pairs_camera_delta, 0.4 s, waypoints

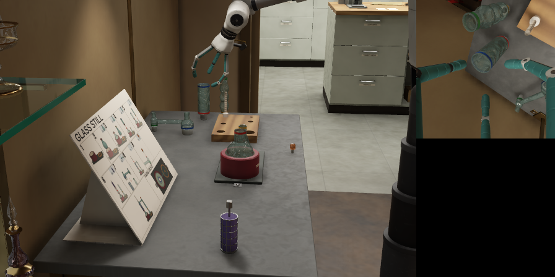R -7 -237 2121, -39 68 63, -28 57 -78, 75, tips 0 -44 199, 38 22 199, -38 22 199. Base. Camera 648, -1 -95 -33

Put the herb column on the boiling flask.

position x=-7 y=-11 z=+23 rotation rx=+1.0 ry=+1.0 rz=+1.5 grip=+1 thumb thumb_x=+0 thumb_y=-1 thumb_z=+0 middle middle_x=+0 middle_y=+0 middle_z=+0 | base forward=+0 left=+0 turn_left=+0.0
